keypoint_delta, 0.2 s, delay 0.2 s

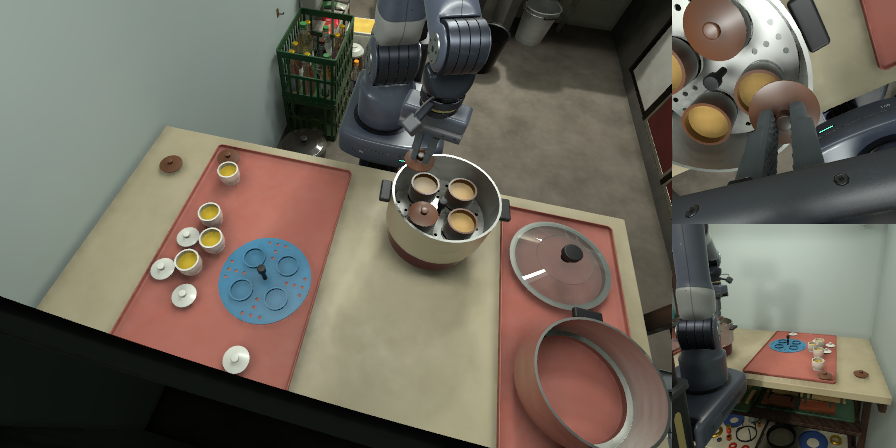R 173 516 471, -1 100 1, -91 -2 41, 14. Base. Camera 738, 1 86 52, 100 -1 0

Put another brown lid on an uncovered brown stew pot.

R524542489489500506514500494 B500500500
